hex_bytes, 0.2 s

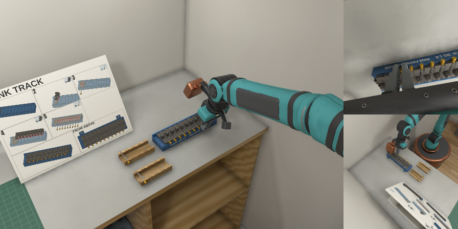R 121 788 886, -20 94 27, -81 0 -58, 7. Camera 824, 0 64 77, 100 0 0

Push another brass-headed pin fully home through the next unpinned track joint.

7FF7FF80680A7F97F9CDB
